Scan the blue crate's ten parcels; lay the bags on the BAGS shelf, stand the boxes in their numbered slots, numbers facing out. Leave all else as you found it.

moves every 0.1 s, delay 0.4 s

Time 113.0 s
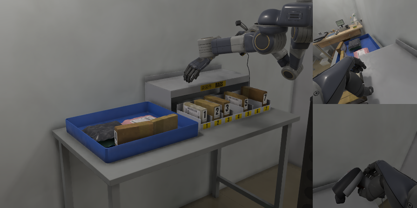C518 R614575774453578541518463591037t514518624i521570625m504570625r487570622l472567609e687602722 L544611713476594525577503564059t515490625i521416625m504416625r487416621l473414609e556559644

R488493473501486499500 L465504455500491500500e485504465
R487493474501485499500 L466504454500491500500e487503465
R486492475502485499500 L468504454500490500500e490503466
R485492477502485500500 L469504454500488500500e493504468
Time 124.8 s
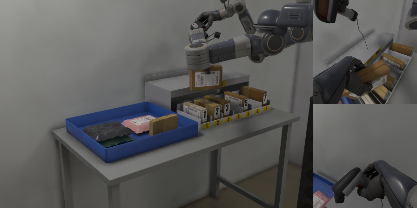C518 R557544725441580486438466571037t516517624i522569625m504570625r488569622l472567609e642579731 L564594686535594504509501400038t516481625i521428625m504428625r487428621l472430609e538558581

R516484513505494505500 L534505527501532501500
R514485511505494504500 L531508524501531500500e523497560
R512488509504496504500 L527513521501528500500e527498555
R508491505503497503500 L521522516501520501500e525503541
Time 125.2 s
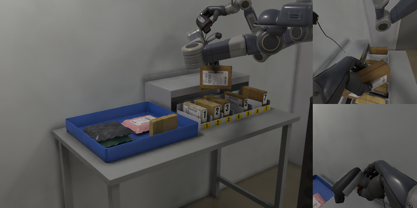C518 R563538731437577485434458562037t516517624i522569625m504570625r488569622l472567609e649579735 L577596696534593489465501406038t516481625i521428625m504428625r487428621l472430609e538561606

R505495502502498502500 L515531510501511500500e520511526
L508540504501505500500e514516513
R500498497 L503545500e511520506
L501548499t498482496e511521504
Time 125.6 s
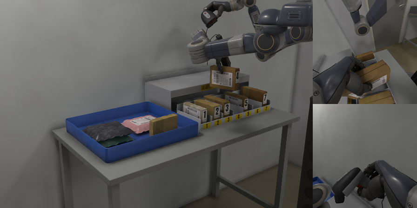C518 R570531738433573485432448552037t516517624i522569625m504570625r488569622l472567609e654579737 L592600709523594474423502437038t516481625i521428625m504428625r487428621l472430609e548561632

L500548499e512520504
L501541499
L500531498
L501518498
